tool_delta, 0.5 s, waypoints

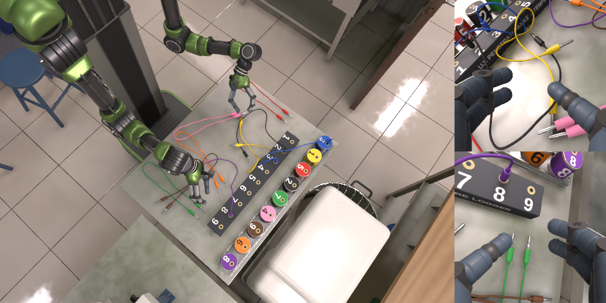R -80 1218 253, 26 76 -60, -36 -50 -79, 36, tips 0 -27 146, 12 26 147, -12 26 147. L 80 1261 645, 18 53 -83, -92 38 5, 36, tips 0 27 145, 12 -26 146, -12 -26 147. Base. Camera 1369, 1 94 33, 100 -1 0

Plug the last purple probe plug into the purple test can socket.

R451477479499545395499t500500500i500500500m500500500 L500500500500500500501t500500500i500501500m500500500 B500500500
